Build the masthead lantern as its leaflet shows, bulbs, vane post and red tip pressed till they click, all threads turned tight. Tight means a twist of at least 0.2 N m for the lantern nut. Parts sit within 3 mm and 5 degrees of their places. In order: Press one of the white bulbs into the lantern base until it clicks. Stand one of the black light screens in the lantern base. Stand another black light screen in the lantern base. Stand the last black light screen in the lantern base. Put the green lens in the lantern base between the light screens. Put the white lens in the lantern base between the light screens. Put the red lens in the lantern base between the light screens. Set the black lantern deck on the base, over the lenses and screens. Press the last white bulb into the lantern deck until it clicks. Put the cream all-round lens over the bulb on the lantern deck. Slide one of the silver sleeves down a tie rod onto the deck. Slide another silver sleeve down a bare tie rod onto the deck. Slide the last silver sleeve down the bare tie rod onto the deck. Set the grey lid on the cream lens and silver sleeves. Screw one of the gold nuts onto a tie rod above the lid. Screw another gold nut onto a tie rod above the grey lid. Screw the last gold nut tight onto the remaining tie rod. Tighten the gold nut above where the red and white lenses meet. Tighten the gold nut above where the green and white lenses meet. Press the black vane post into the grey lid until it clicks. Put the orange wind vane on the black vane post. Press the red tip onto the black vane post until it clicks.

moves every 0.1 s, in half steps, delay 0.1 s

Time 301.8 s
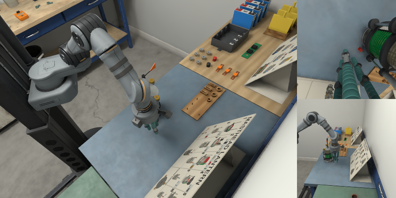C552 R482694359508599508459496591030e444582383

R500488502503464476500
R494486506501452468500
R492490508499444462500
R490498512495442460500e454506491
R490502512491444458500
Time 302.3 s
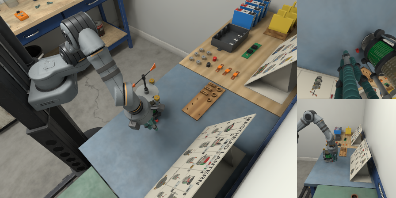C552 R481692361527595514432508572021e436579382

R490504512487444456500
R488506510485446456500
R490506510481448455500
R490506512479450453500
R488506514475452451500
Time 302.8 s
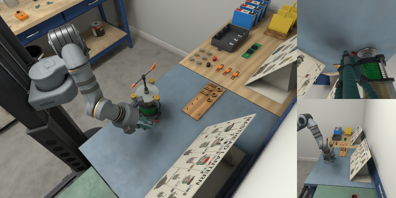C552 R478693364553581523416547529021e424586378

R488506512475458451500
R488506514483470452500
R486508514495484454500
R488510512505494456500
R490512510511498460500
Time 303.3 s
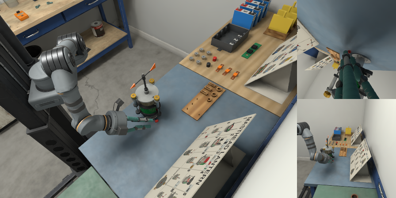C552 R475695367577556532442582495021e412601370

R494512506511500472500
R498508502506500484500
hold
hold
R500500502500500500500
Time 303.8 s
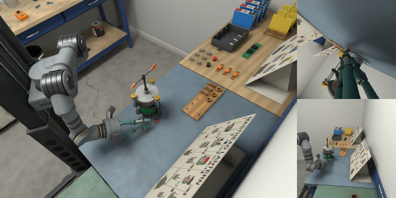C552 R474697369587535535462593501021e407616363

hold
hold
R510502506
R522506513502502500500
R528510515
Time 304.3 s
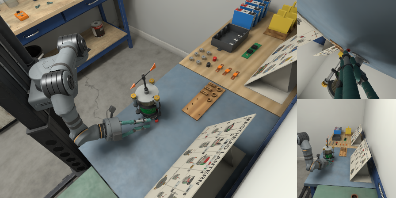C552 R475697369587535535462593501021e408616363

R526510511
R522508509
R520508509
R518508509
R514506506
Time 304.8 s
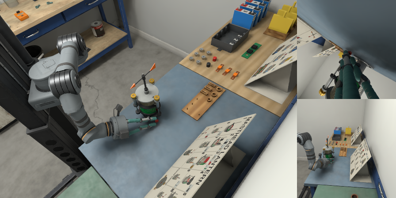C552 R481699372587535535462593502021e413618365

R508502502
hold
hold
R500500500500500500479
hold
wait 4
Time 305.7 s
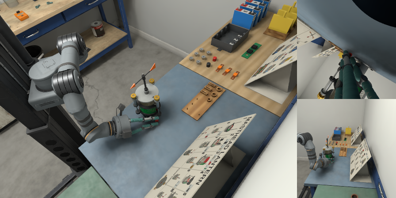C552 R483700373587535534462593502021e415619365

hold
hold
hold
hold
hold
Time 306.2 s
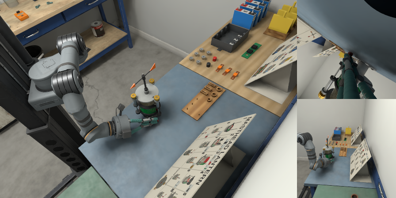C552 R483699373588534534463593502002e414619365

hold
hold
R500504494
R500504486
R501504474
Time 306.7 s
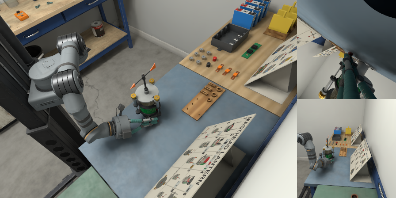C552 R483699372587534534463593502002e414619365

R499506470
R499506466
R501506468
R503502466
R501500466e496510494
